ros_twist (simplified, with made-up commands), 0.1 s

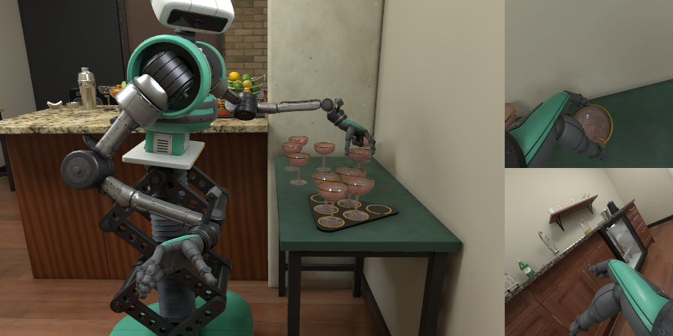R 119 -544 77, 31 -93 -20, -92 -34 17, 96, tips 15 -12 123, 21 106 124, 4 106 125, -13 107 122, -28 104 102. L 641 289 105, 4 -45 -89, -100 -10 0, 84, tips 15 2 126, 24 -97 126, 6 -97 125, -9 -40 61, -21 -40 55. Base. Camera 271 -1140 465, -3 96 -28, 100 3 -1

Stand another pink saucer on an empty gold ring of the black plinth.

right_twist: {linear: {x: 0.000, y: 0.000, z: 0.000}, angular: {x: 0.00, y: 0.00, z: 0.00}}
right_gripper: {position: 0.096}
right_thumb: {thumb_x: 0.000, thumb_y: 0.000, thumb_z: 0.000}
right_index: {index_x: 0.000, index_y: 0.000, index_z: 0.000}
right_middle: {middle_x: 0.000, middle_y: 0.000, middle_z: 0.000}
right_ring: {ring_x: 0.000, ring_y: 0.000, ring_z: 0.000}
right_little: {little_x: 0.000, little_y: 0.000, little_z: 0.000}
left_twist: {linear: {x: 0.001, y: 0.000, z: 0.013}, angular: {x: 0.00, y: 0.00, z: 0.00}}
left_gripper: {position: 0.069}
left_thumb: {thumb_x: 0.000, thumb_y: 0.000, thumb_z: 0.000}
left_index: {index_x: 0.000, index_y: 0.000, index_z: 0.000}
left_middle: {middle_x: 0.000, middle_y: 0.000, middle_z: 0.000}
left_ring: {ring_x: 0.000, ring_y: 0.000, ring_z: 0.000}
left_little: {little_x: 0.000, little_y: 0.000, little_z: 0.000}
cmd_vel: {linear: {x: 0.000, y: 0.000}, angular: {z: 0.00}}
